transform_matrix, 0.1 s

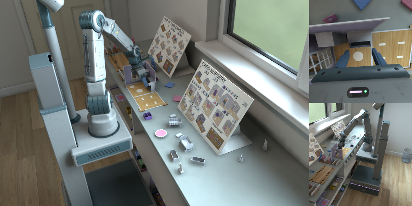R 382 252 784, 24 1 -97, -1 -100 -1, 64. Base. Camera -110 -1229 1710, 29 77 -57, 92 -38 -5
matrix: 0.970 -0.010 0.245 0.382 -0.012 -1.000 0.007 0.252 0.245 -0.010 -0.970 0.784; gripper: 0.064
base: 0.000 0.000 0.000

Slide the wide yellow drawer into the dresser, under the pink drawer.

matrix: 0.969 -0.010 0.245 0.382 -0.012 -1.000 0.007 0.253 0.245 -0.010 -0.969 0.783; gripper: 0.024
